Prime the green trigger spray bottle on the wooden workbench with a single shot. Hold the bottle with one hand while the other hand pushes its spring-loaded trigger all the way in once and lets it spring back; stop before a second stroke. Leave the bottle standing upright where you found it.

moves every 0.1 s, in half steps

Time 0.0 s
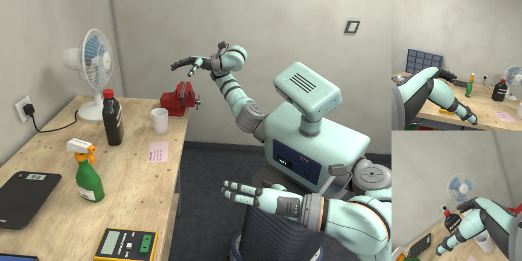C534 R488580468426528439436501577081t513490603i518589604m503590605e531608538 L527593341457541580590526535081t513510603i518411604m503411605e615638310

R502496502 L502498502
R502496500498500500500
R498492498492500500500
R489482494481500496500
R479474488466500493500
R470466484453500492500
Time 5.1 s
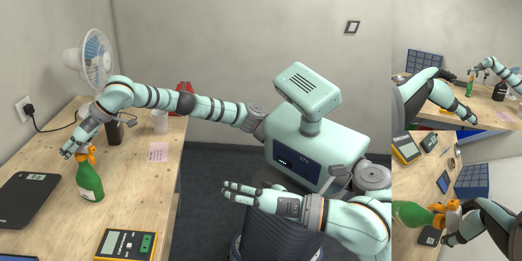C534 R418609389447581525458500409059t513505605i517580605m504573605e490604452 L527593341457541580590526535081t513510603i518411604m503411605e615638310

Rm500495500
Rt500503500i500496500m500495500
Rt500503500i500495500m500495500
Rt500503500i500495500m500495500
Rt500503500i500495500m500495500
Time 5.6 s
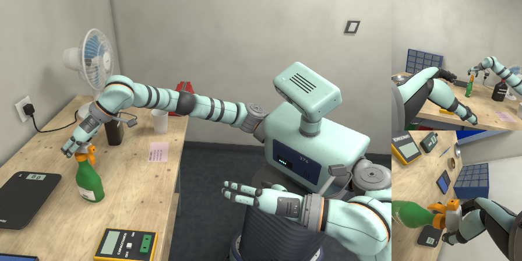C534 R418609389447581525458500409047t513509605i517572605m504566605e490604452 L527593341457541580590526535081t513510603i518411604m503411605e615638310

Rt500504500i500495500m500495500
Ri500495500m500495500
Rt500504500i500495500m500495500
Rt500504500i500495500m500495500
Rt500504500i500495500m500495500
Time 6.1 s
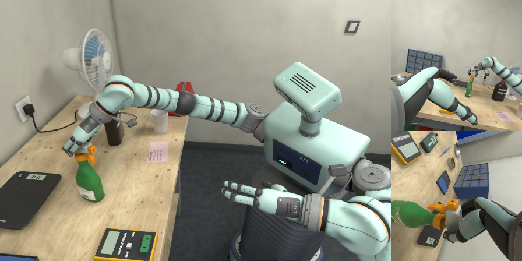C534 R418609389447581525458500409035t513514605i517565605m504558605e490604452 L527593341457541580590526535081t513510603i518411604m503411605e615638310

Rt500505500i500495500m500495500
Rt500505500i500495500m500495500
Rt500505500i500495500m500495500
Rt500505500i500495500m499500500
Rt500501500i500495500m500501500
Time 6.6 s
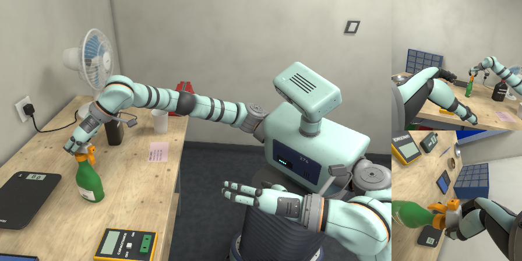C534 R418609389447581525458500409024t513519605i517559605m504553606e490604452 L527593341457541580590526535081t513510603i518411604m503411605e615638310

Ri500495500
R503498503i500495500
Ri500494500
Rt500511497i500495498m500496498
Rt501521494i500490496m500493497
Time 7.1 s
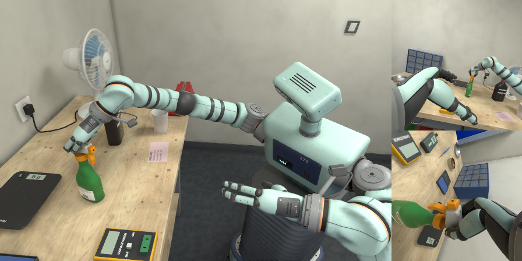C534 R418609389447581525458500409020t513521605i517553606m504554605e490604452 L527593341457541580590526535081t513510603i518411604m503411605e615638310

Rt502529489i500485493m500491496
Rt502526491
Ri499484494
hold
hold
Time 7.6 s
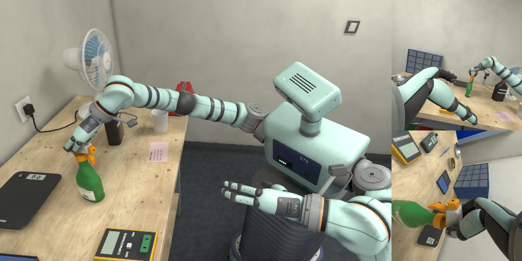C534 R418609389447581525458500409018t513522604i518553605m503553605e490604453 L527593341457541580590526535081t513510603i518411604m503411605e615638310

hold
hold
hold
R505494505
hold
hold
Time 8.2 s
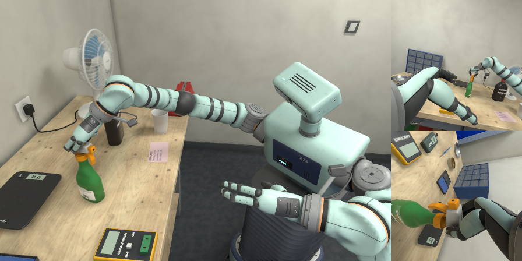C534 R418609390447581525458500409018t513522604i518553605m503553605e490604453 L527593341457541580590526535081t513510603i518411604m503411605e615638310

hold
R504488501 L494500511495498503500
R506480501 L482506522487496507500
R509460502500498500500 L469516536476492513500
R513440501 L459522544465490520500
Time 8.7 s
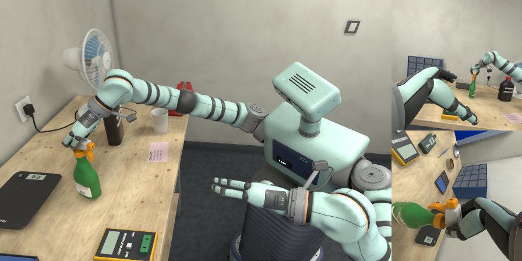C534 R418606390447581525459500409018t514522604i518553605m503553605e492602451 L522596345452546575587534535081t513510603i518411604m503411605e612639311

R523430495500494500500 L456522551460488523500
R532434489500492502500 L456522551458486524500
R542452485500488502500 L455522549456486524500
R548472483500486500500 L453522547456486524500e449530530
R553486480500482500500 L451522548457486526500
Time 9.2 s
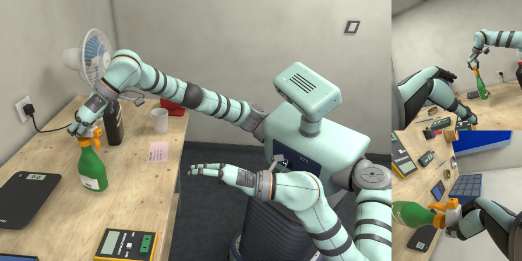C534 R427592385444581519469500405018t514522604i518553605m503553605e497594446 L507604358431558543571567523081t513510603i518411604m503410605e601644317

R559494479498480500500 L449522546457486526500
R562496476498480500500 L447522547456486524500
R560496476500480500500 L445522547456486524500
R554494478500482500500 L436522545460488523500
R547494481500484498500 L427520543469490519500
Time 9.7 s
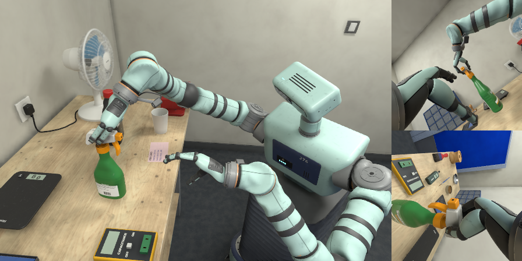C534 R442592378441581508486500401018t514522604i518553605m503553605e494596453 L489610370415552512552585499081t513510603i518411604m503410605e587652328

R538496486500488498500 L430514534482494512500
R526496490500492500500 L439508522
R517494494500496500500 L457502511
R514492497500498500500 L474498504
L490496500
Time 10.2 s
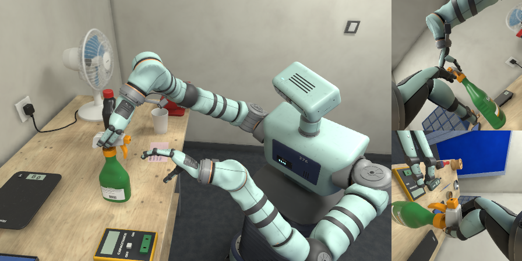C534 R446592376441581505492500400018t514522604i518553605m503553605e494596453 L475613374414550507550587496081t513510603i518411604m503410605e578651338

hold
hold
hold
hold
L506494499
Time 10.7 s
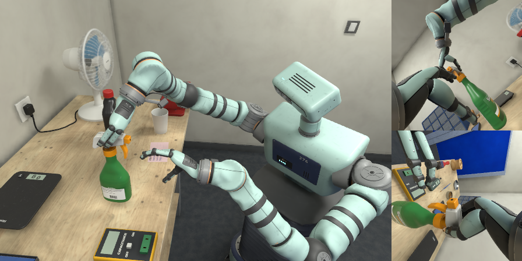C534 R446592376441581505492500400018t514522604i518553605m503553605e494596453 L475613374414550508549587496081t513510603i518411604m503410605e578651338

L508492498
L508492500
hold
hold
hold
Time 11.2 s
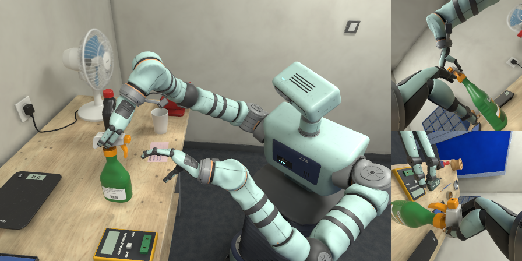C534 R446592376441581505492500400018t514522604i518553605m503553605e494596453 L476612374414550508549587496081t513510603i518411604m503410605e578651338

L494498499
L482498500500502500500
L470498503500506500500
L464498504500506500500
L470496505
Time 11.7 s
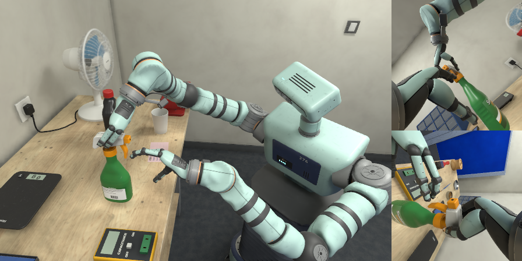C534 R446592376441581505492500400018t514522604i518553605m503553605e494596453 L468613374414550510550587494081t513510603i518411604m503410605e575647340

L480496504
L486496503
L487496505
L484496503
R510494500 L482496504m500496500
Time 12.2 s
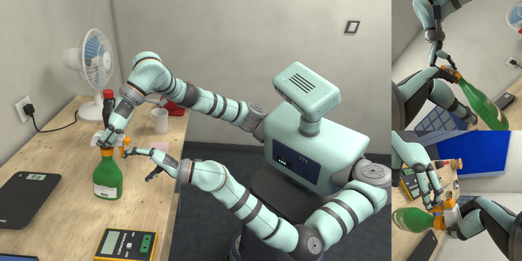C534 R446592376441581505491500400018t512522604i518553605m503553605e494596453 L462613375414550510549587494081t513510603i518414605m504413606e572645343

L482494504i500496499
L483494506i500495498m500495499
L484494503i500494498m500493499
L486494503i500492497m500491498
L491494504m500490498
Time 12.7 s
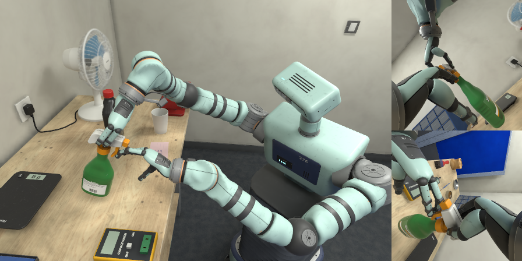C534 R445592376441581505491500400018t510522604i517553605m503553605e494596453 L458613376414549510549587494081t513511603i518415606m504416606e570642346

Li500490496m499489498
Lm499488498
Rt508525491i499483493m501491497 Li500490496m499487497
L502492502i500489496m499486497
L510492500i500489495
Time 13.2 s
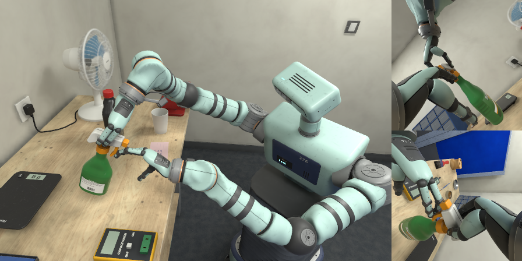C534 R445592376441581505491500400018t509522604i516553605m503554605e494596453 L458613376414549510549587494081t513511603i517413605m503413606e570643347

L520490500i500489495m500486497
L526490498
L526492498m500487496
L524492499i501494498
Rt508526490 L527492500
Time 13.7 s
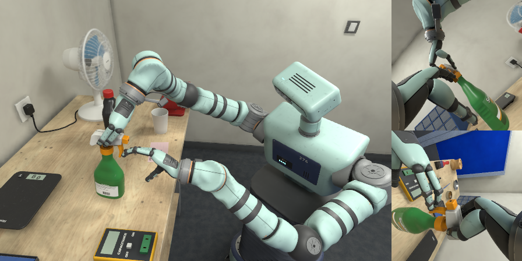C534 R446592376441581505491500400018t511522604i516553605m504553605e494596453 L464613375414550510549587494081t513511603i518407602m503408604e572645343

L534494499
L544496496i500501500m500492498
L560496493i500505503m500505502e531516463
Rt501525491 L570494493i500506503m500510503
L560496495
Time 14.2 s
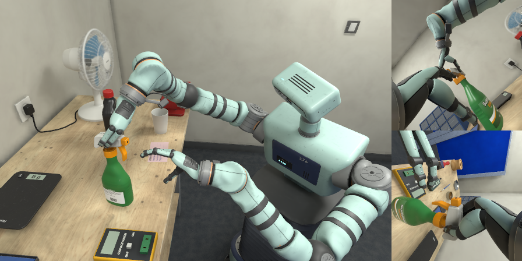C534 R446592376442581505492500400018t517522604i516554605m504552605e494597453 L477613374414550510549587494081t513511603i518409603m503407604e579650336

L540496497
Rt498525491 L520496500m500502500
L508498500m500501500
hold
hold
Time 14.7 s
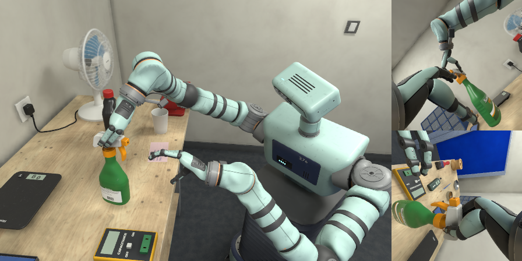C534 R446592376442581505492500400018t516522605i516554605m504552605e494597453 L480613373414550510550587494081t513510603i518411604m503410605e581652334

hold
Rt498525490
hold
hold
hold
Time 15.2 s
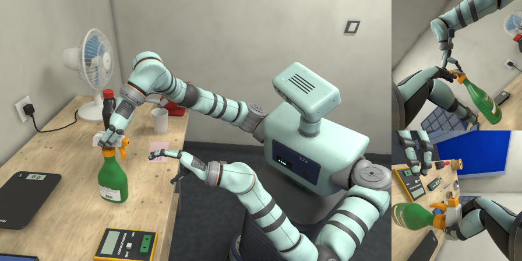C534 R446592376442581505492500400018t515522604i516554605m504552605e494597453 L481613373414550510550587494081t513510603i518411604m503410605e581652334

hold
hold
Rt498525491
hold
hold
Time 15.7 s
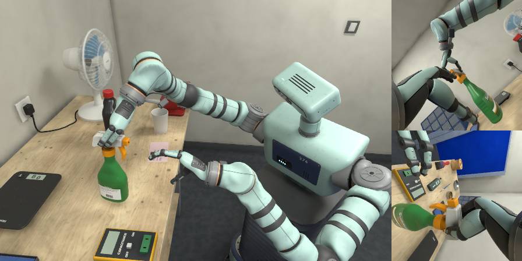C534 R446592376442581505492500400018t513522604i516553605m504553605e494597453 L481613373414550510550587494081t513510603i518411604m503410605e581652334

hold
hold
hold
hold
hold
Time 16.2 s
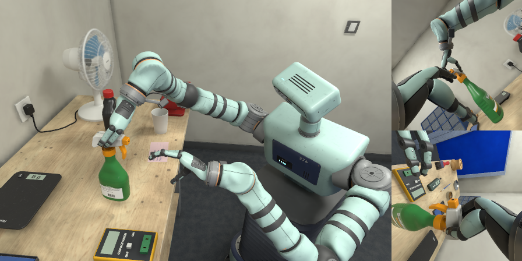C534 R446592376442581505492500400018t512522604i516553605m504553605e494597453 L481613373414550510550587494081t513510603i518411604m503410605e581652334

hold
hold
hold
hold
hold
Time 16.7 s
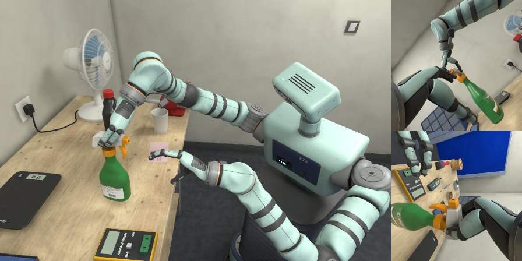C534 R446592376442581505492500400018t512522604i516553605m504553605e494597453 L481613373414550510550587494081t513510603i518411604m503410605e581652334

hold
hold
hold
hold
hold
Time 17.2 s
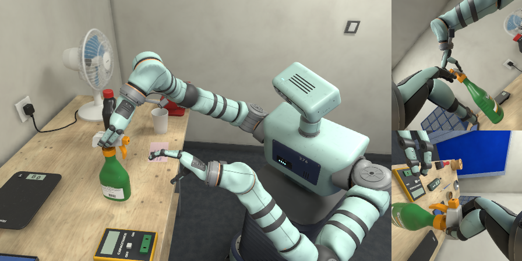C534 R446592376442581505492500400018t512522604i516553605m504553605e494597453 L481613373414550510550587494081t513510603i518411604m503410605e581652334

hold
hold
hold
hold
hold
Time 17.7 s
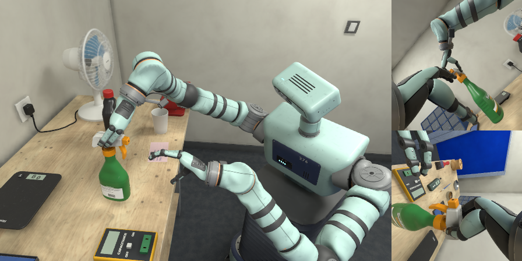C534 R446592376442581505492500400018t512522604i516553605m504553605e494597453 L481613373414550510550587494081t513510603i518411604m503410605e581652334

R504494501
R500494502500502500500
R491494506500506500500
R482492510500508502500
R470492515500512502500
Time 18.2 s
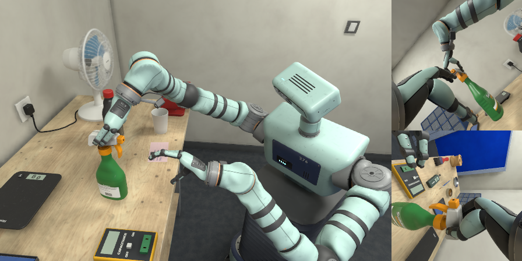C534 R442592377442581508487500401018t512522604i516553605m504553605e494596452 L481613373414550510550587494081t513510603i518411604m503410605e581652334

R461494517500516500500
R455494518500520500500
R451496519500520502500
R453508519500520502500
R457522520500520502500
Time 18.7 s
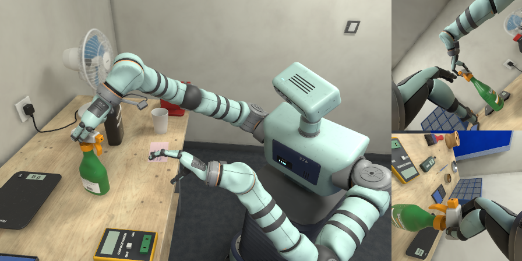C534 R429594382445581517471500404018t512522604i516553605m504553605e497595446 L481613373414550510550587494081t513510603i518411604m503410605e581652334

R465536516500516502500
R472546512500512502500
R484546510500508502500
R495540507
R503524503
